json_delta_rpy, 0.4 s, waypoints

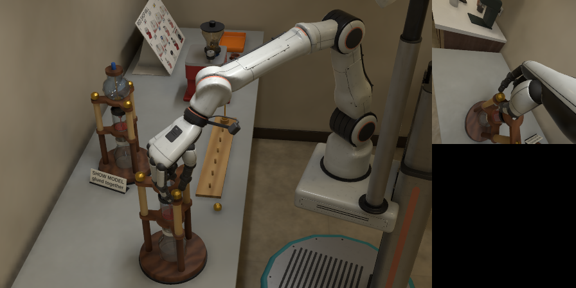R 415 551 331, 1 0 -100, 54 84 0, 13, tips 11 42 177, 32 89 178, 9 63 99, -14 59 88, -31 58 79. Base. Camera -102 1466 1244, 32 -74 -59, -92 -40 -1

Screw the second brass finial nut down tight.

{"arm": {"position": {"x": 0.1, "y": -0.1, "z": -0.1}, "grip": 0.00, "thumb": {"thumb_x": -2.2, "thumb_y": 17.3, "thumb_z": -1.2}, "index": {"index_x": 3.2, "index_y": -15.9, "index_z": -2.2}, "middle": {"middle_x": 0.0, "middle_y": -0.1, "middle_z": 0.0}, "ring": {"ring_x": -0.1, "ring_y": 0.0, "ring_z": 0.2}, "little": {"little_x": 0.5, "little_y": 0.1, "little_z": -0.1}}, "base": {"forward": 0.1, "left": 0.1, "turn_left": 0.0}}
